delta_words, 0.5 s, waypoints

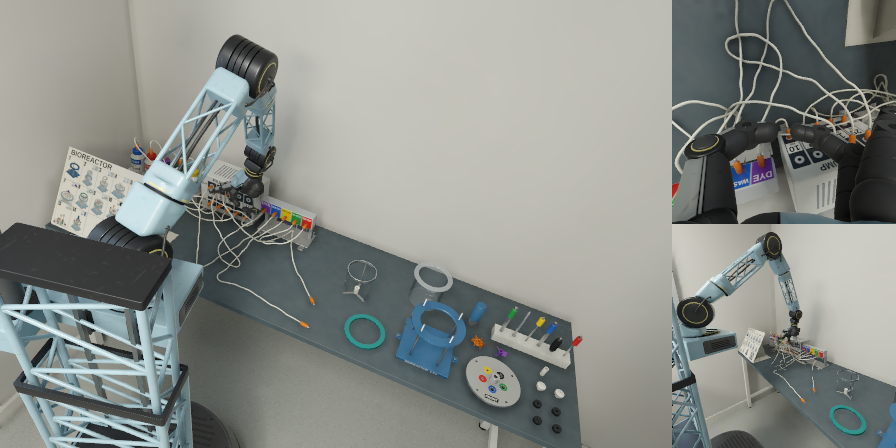R -179 1046 1320, -21 97 8, -83 -22 51, 14, tips 0 -20 158, 30 122 159, 0 18 160, -30 122 159. Base. Camera 2015, 11 62 78, 98 -17 0

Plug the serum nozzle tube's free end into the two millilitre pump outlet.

R right 102 down 35 near 139 tipnear 6 cw 33 tipright 3 close 1t500500500i500503497m500501500r500504496 B500500500
